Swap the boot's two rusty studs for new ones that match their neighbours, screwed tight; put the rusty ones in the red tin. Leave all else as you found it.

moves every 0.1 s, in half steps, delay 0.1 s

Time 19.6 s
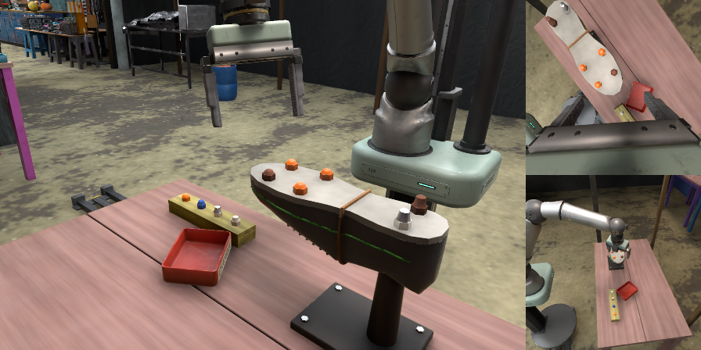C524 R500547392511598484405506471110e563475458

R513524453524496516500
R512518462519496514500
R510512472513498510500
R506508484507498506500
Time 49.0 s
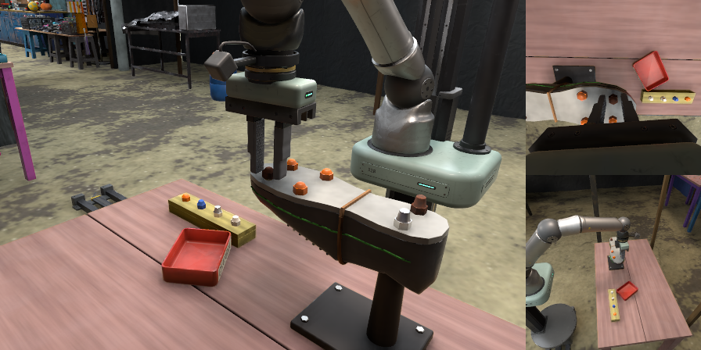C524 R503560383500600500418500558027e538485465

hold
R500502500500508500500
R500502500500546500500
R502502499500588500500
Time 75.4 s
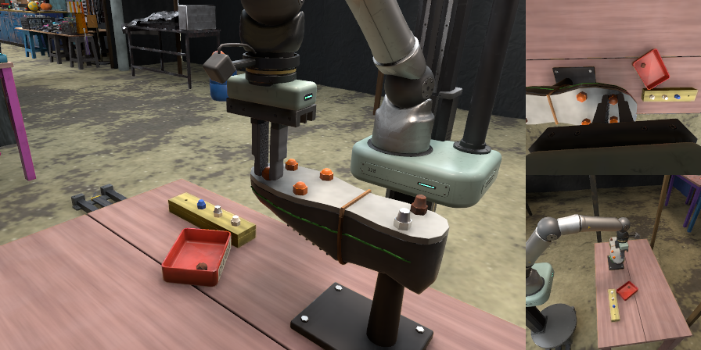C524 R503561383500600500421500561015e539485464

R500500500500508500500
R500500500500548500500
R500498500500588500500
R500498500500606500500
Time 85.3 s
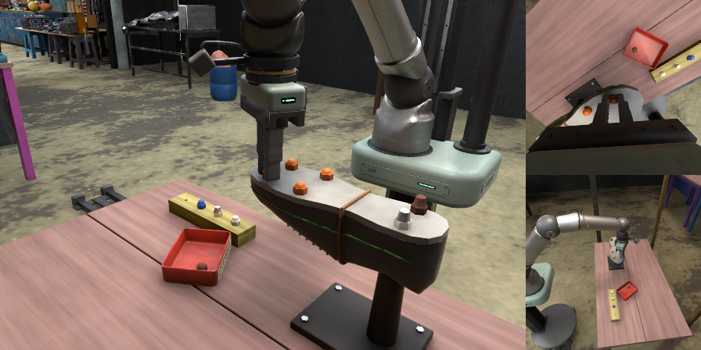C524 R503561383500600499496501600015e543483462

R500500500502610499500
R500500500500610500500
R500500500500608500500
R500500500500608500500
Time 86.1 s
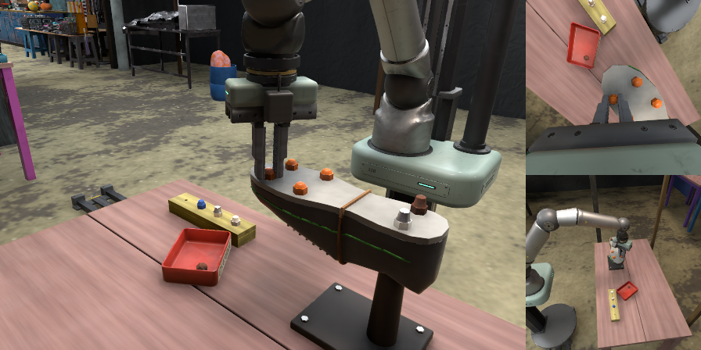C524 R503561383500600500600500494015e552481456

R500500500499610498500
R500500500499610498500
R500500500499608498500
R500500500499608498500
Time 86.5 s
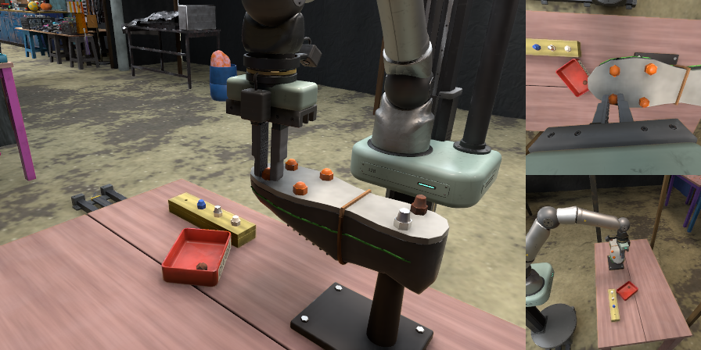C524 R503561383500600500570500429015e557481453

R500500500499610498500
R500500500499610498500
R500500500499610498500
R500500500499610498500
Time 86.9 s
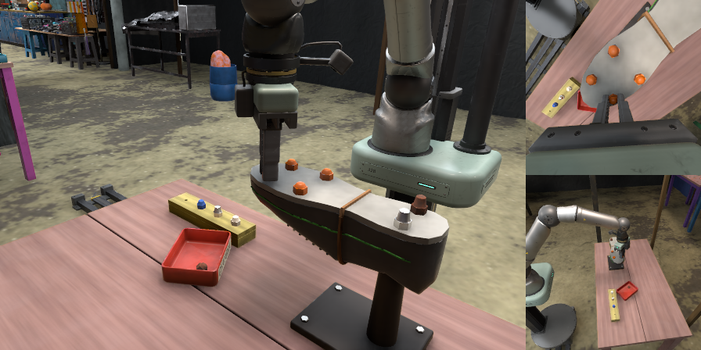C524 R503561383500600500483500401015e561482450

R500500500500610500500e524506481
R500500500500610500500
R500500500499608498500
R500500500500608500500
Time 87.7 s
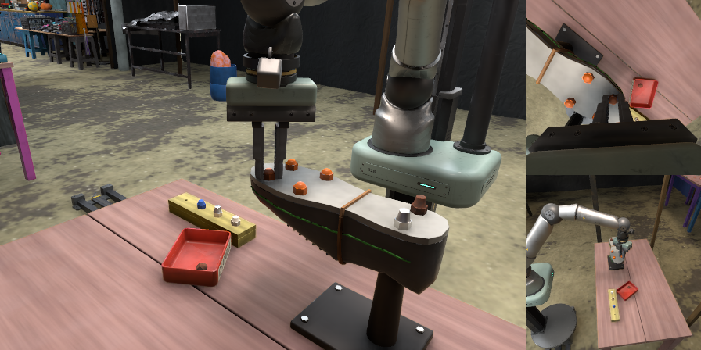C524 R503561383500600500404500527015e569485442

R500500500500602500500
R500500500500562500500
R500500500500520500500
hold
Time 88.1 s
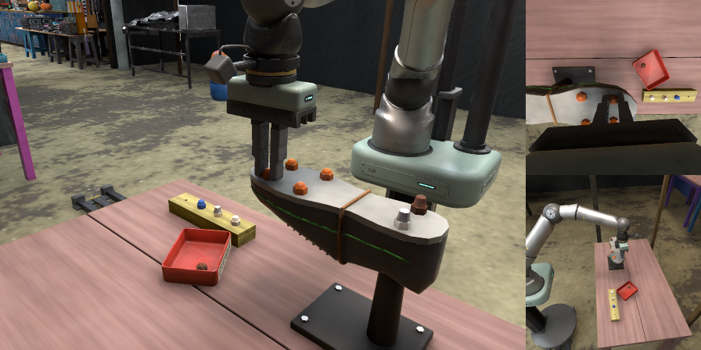C524 R503561383500600500421500561015e572487440

hold
R500500500500500500512
hold
hold
hold
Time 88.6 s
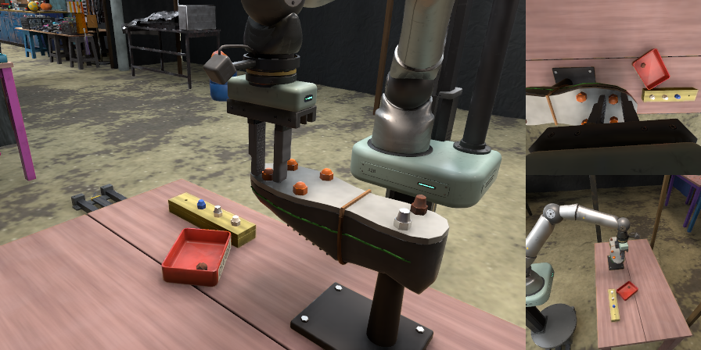C524 R503561383500600500421500561027e572487440

R500500500500476500500
R500500500500430500500
R500500500500400500500
R500500500500392500500
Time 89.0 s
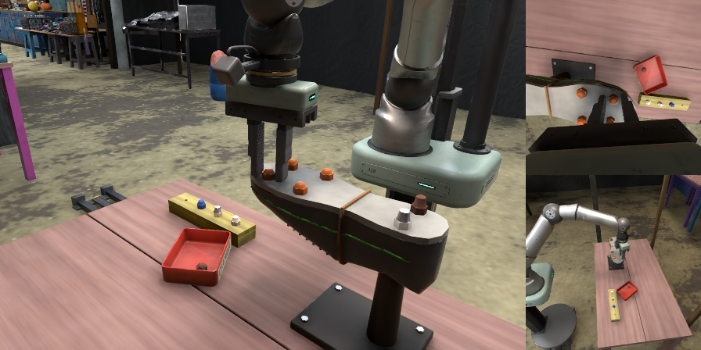C524 R503561383500600500402500520027e569485442

R500500500500392500500
R500500500500390500500
R500498500500390500500
R500500500500390500500
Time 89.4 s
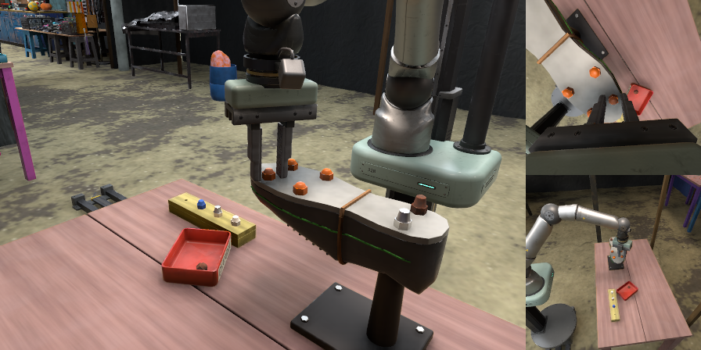C524 R503561383500600500413500450027e565483446

R500500500500390500500
R500500500500390500500
R500500500500390500500
R500500500500392500500
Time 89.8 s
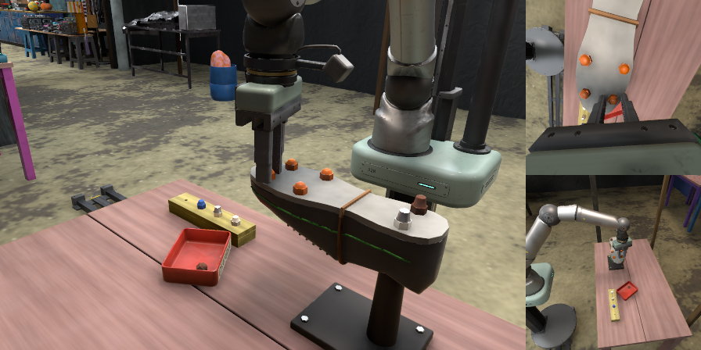C524 R503561383500600500480500402027e561482450

R500500500500392500500
R500500500500390500500
R500500500500390500500
R500500500500390500500
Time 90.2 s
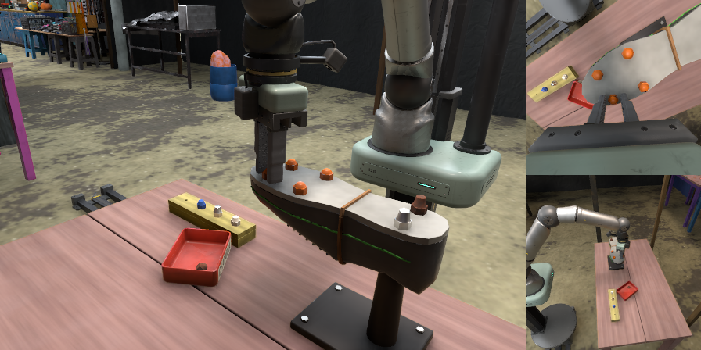C524 R503561383500600499559500419027e557481453

R500500500500390500500
R500500500500392500500
R500500500500392500500
R500500500500390500500
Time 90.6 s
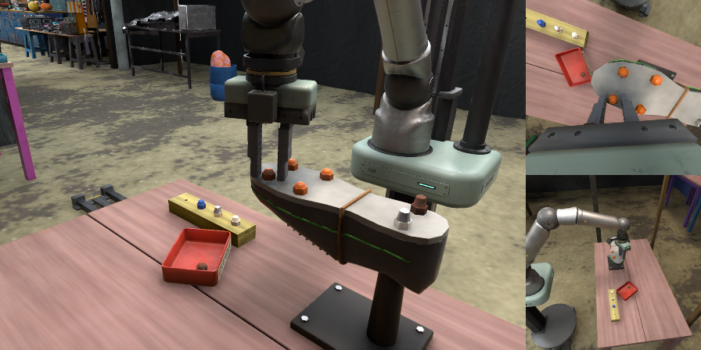C524 R504561383500600499600500500027e552481456

R500500500500390500500
R500500500500390500500
R500500500501390502500
R498500501498390501500
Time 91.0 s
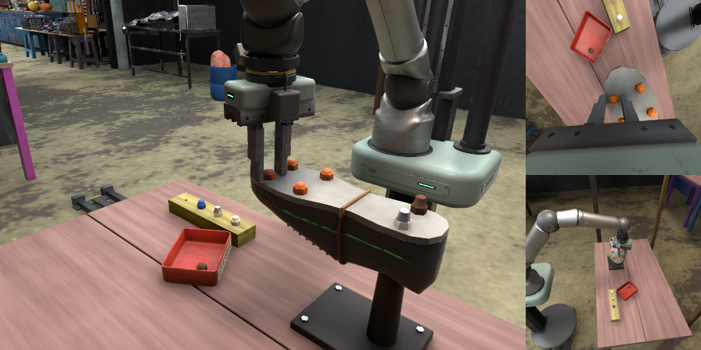C524 R503561383500600500574500567027e548482459

R500500500500392500500
R500502500500392500500e486504508
R502500499500390500500
R498500501500390500500
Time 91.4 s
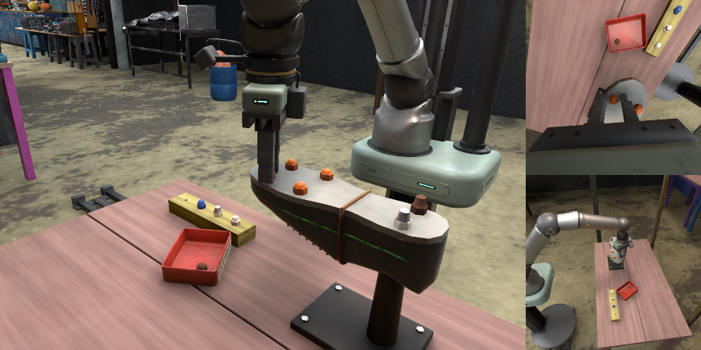C524 R504561383500600500500500600027e544483461

R498500501500390500500
R500500500498390501500
R500500500498416501500
R500500500500460500500
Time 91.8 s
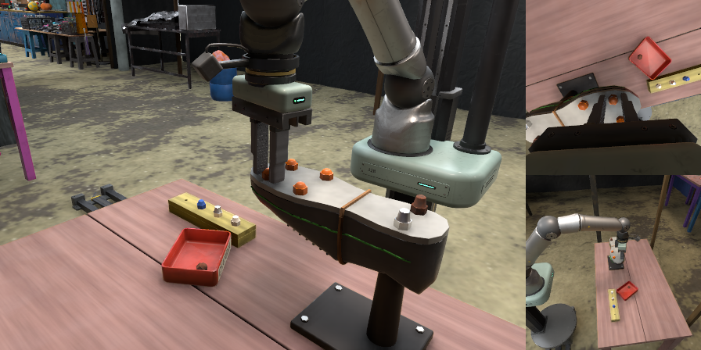C524 R503561383500600499424500565027e540484464

hold
hold
hold
R500500500500500500473
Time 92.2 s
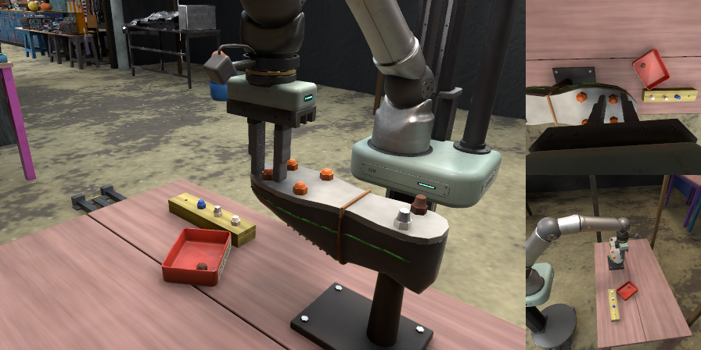C524 R503561383500600500421500561027e539485464

hold
hold
hold
R500500500500526500500
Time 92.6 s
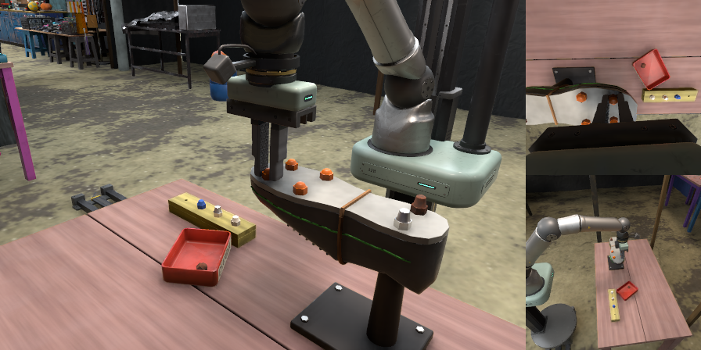C524 R503561383500600500422500563015e539485464

R500500500500570500500
R500500500500600500500
R500500500500608500500
R500500500500610500500
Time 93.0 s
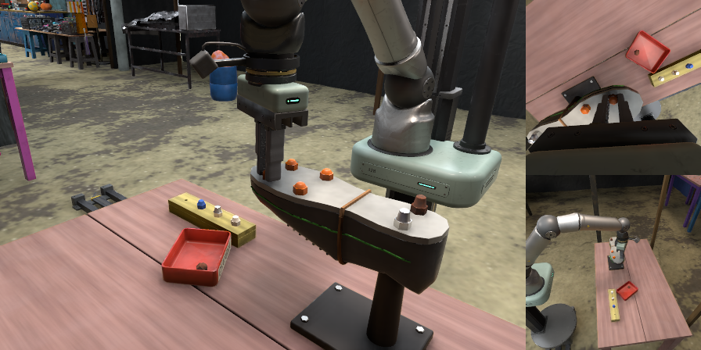C524 R503561383500600500485500599015e543483462

R500500500500610500500
R500500500500610500500
R500500500499610498500
R500500500499610498500
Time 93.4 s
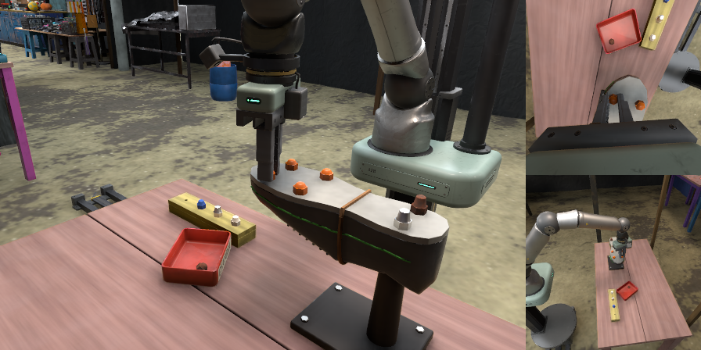C524 R503561383500600500556500583015e548482459

R500500500500608500500
R500500500500608500500
R500500500499610498500
R500500500500610500500
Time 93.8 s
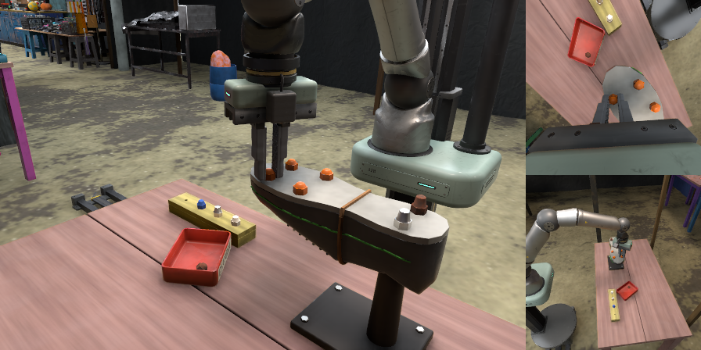C524 R503561383500600500600500504015e552481456

R500500500500610500500
R500500500499610498500
R500500500500610500500
R500500500500608500500
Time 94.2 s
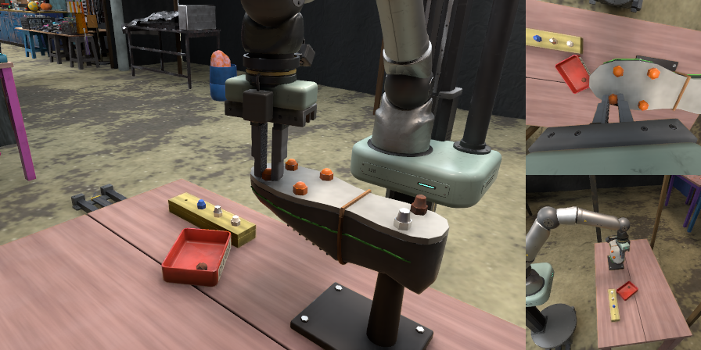C524 R503561383500600500577500436015e556481453

R500500500500610500500
R500500500500610500500
R500500500499610498500
R500500500499610498500
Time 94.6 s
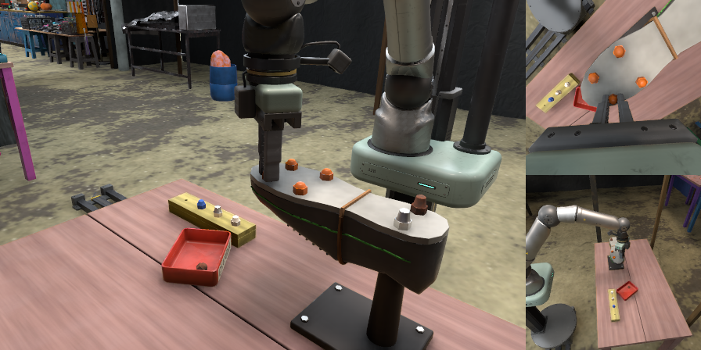C524 R503561383500600500493500400015e560482450

R500500500500608500500
R500500500500608500500
R500500500500610500500
R500500500500610500500
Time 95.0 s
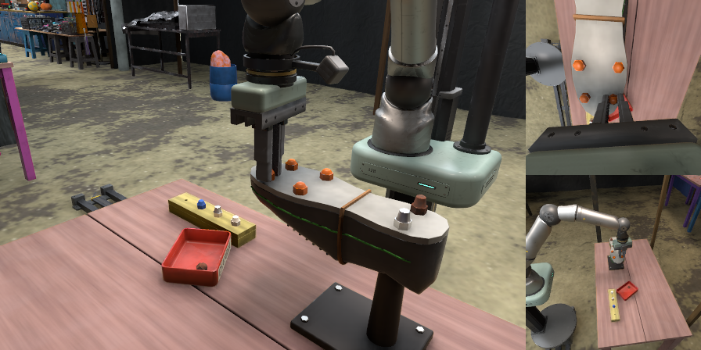C524 R503561383500600500429500430015e565483447

R500500500499610498500
R500500500499610498500
R500500500500610500500
R500500500500610500500
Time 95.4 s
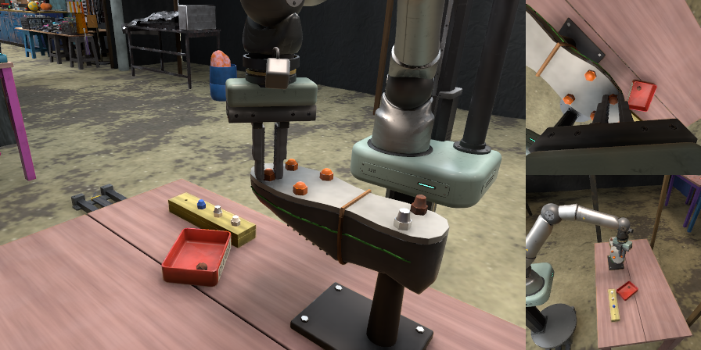C524 R503561383500600500400500507015e569485443

R500500500500608500500
R500500500500584500500
R500500500500540500500
hold
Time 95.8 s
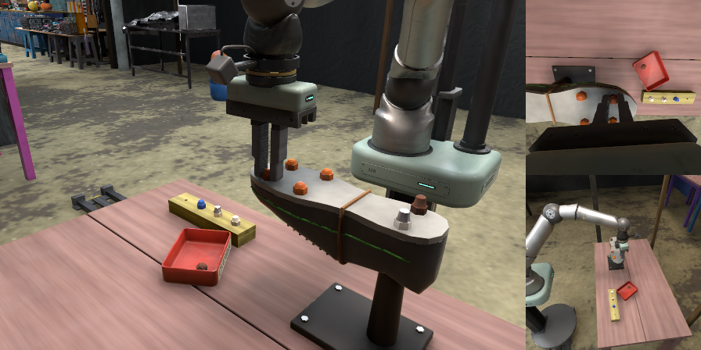C524 R503561383500600500421500561015e571486440

hold
R500500500500500500512
hold
hold
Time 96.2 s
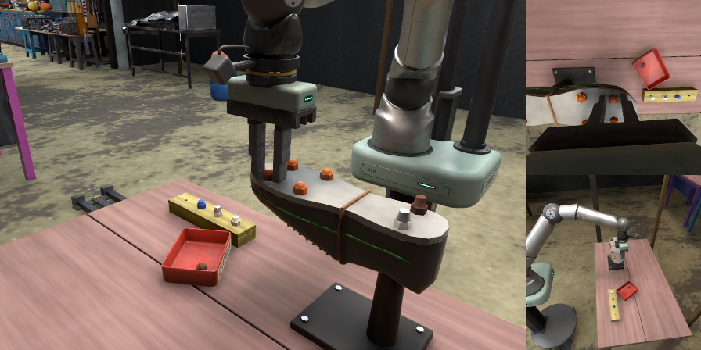C524 R503561383500600500421500561027e571486440

hold
R500500500500492500500
R500500500500456500500
R500500500500416500500
R500500500500398500500
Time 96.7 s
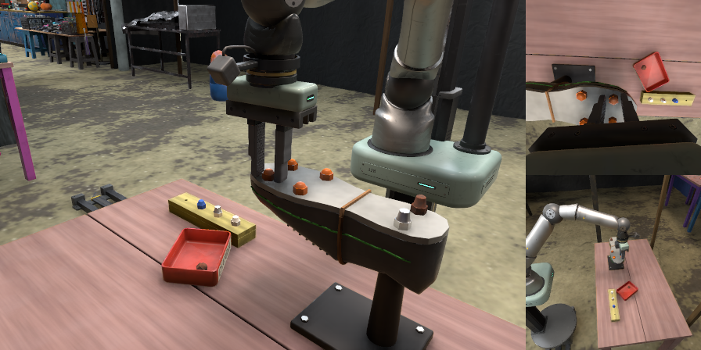C524 R503561383500600500405500532027e570485442

R500500500500394500500e486492513
R500500500500394500500
R500500500500396500500
R500500500500396500500
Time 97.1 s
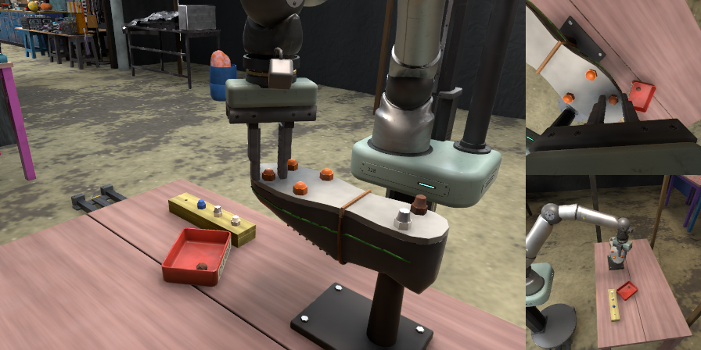C524 R503562383500600500407500463027e566484445

R500500500500394500500
R500500500500394500500
R500500500500396500500
R500500500500394500500
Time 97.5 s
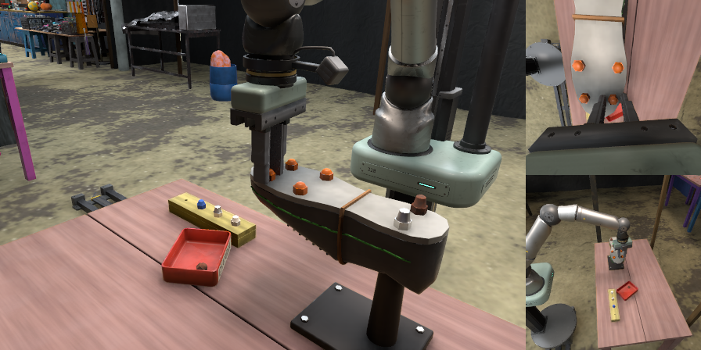C524 R503562383500600500462500407027e562482449

R500500500500394500500
R500500500500396500500
R500500500500396500500
R498500501500394500500
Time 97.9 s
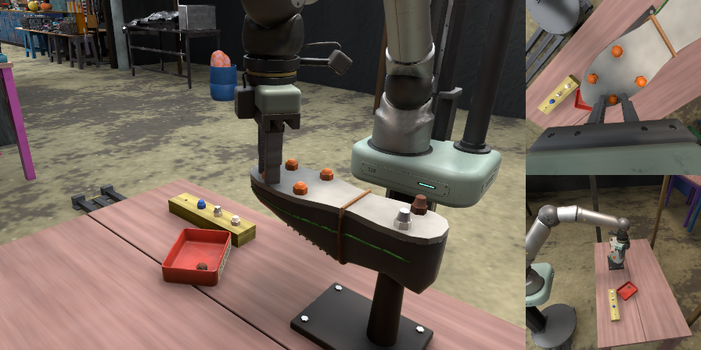C524 R503561383500600500550500413027e558481452

R500500500500394500500
R500500500500396500500
R500500500500396500500
R500500500500394500500
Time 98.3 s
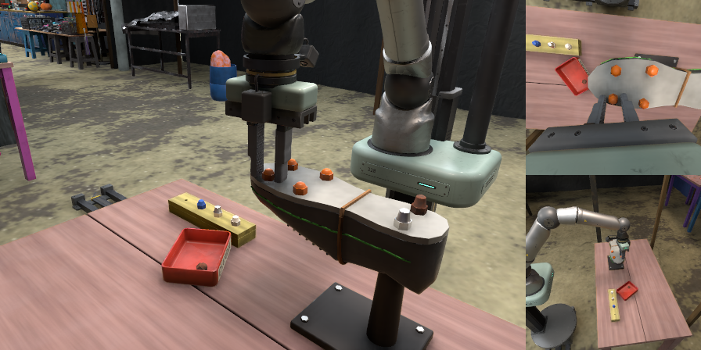C524 R503561383500600500594500466027e554481455

R500500500500394500500
R500500500500394500500
R500500500500394500500
R500500500500396500500
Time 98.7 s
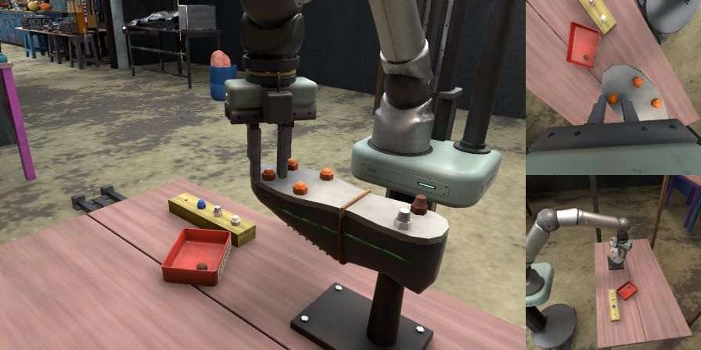C524 R503561383500600500585500553027e549482458

R500500500500396500500
R500500500498394501500
R500500500498402501500
R500500500500440500500
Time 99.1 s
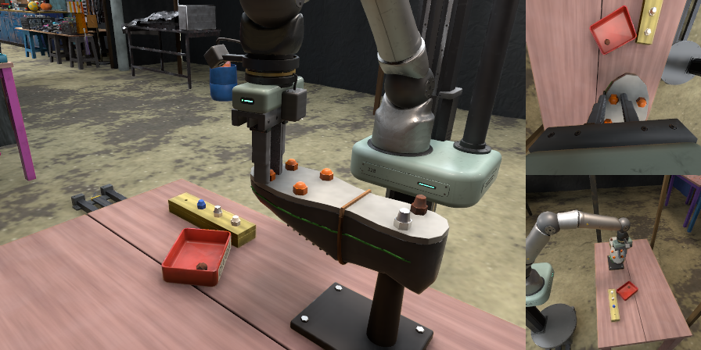C524 R503561383500600499522501597027e545482461

R500500500500480500500
R500500500500496500500
hold
hold
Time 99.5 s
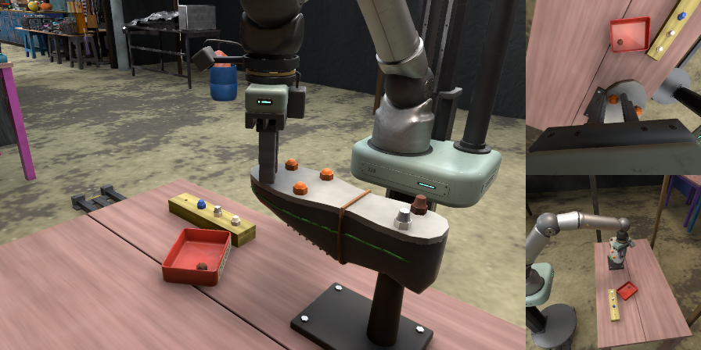C524 R503561383500600500513500599027e545483461

R502500499500502500473
hold
R500500500500500500500
hold
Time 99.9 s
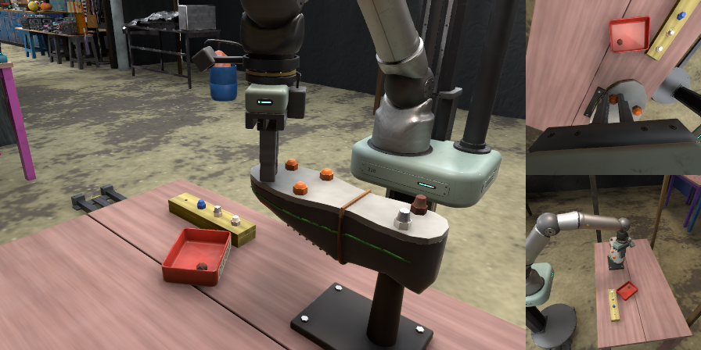C524 R503561383500600500513500599015e545483461

R500500500500508500500
R500500500500544500500
R500500500500584500500
R500500500500602500500
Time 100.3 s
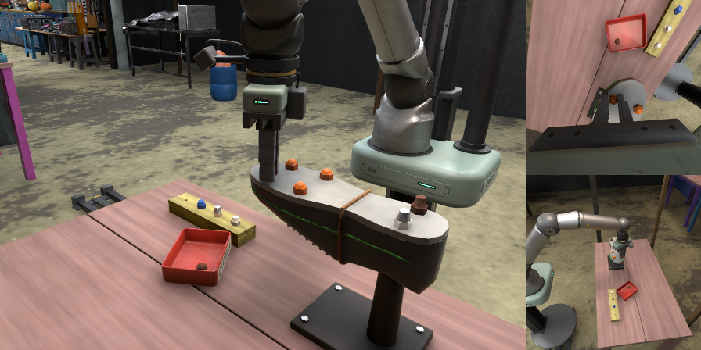C524 R503561383500600500536500593015e547482460

R500500500500606500500
R500500500500606500500
R500500500500604500500
R500500500500604500500
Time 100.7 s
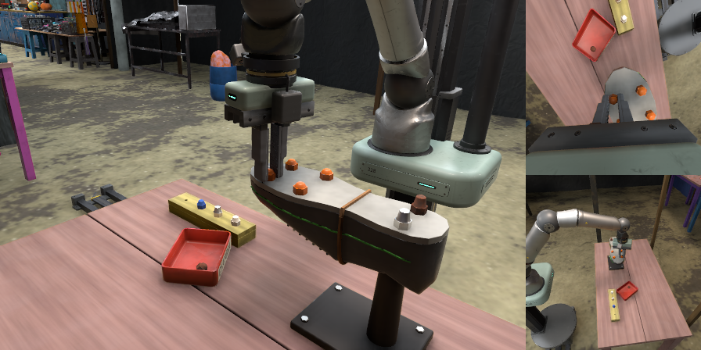C524 R503561383500600500592500539015e551481457

R500500500499606498500
R500500500499606498500
R500500500500604500500
R500500500500606500500
